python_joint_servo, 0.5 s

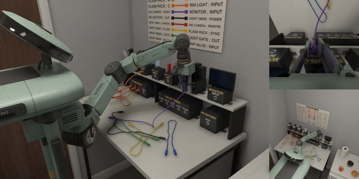R joints -35 116 71 77 -105 -106 -48, 782 -77 206, 18 0 -98, -1 100 0, 21. Torso joints 573. Base. Camera 4 -787 630, 50 78 -37, 83 -56 -6
arm.servo_j([-0.613, 2.024, 1.247, 1.344, -1.827, -1.844, -0.846])
arm.gripper.move(0.021)
torso.move(0.573)
base.move(0.000, 0.000, 0.000)

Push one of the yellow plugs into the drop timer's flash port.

arm.servo_j([-0.623, 2.042, 1.233, 1.349, -1.843, -1.854, -0.850])
arm.gripper.move(0.022)
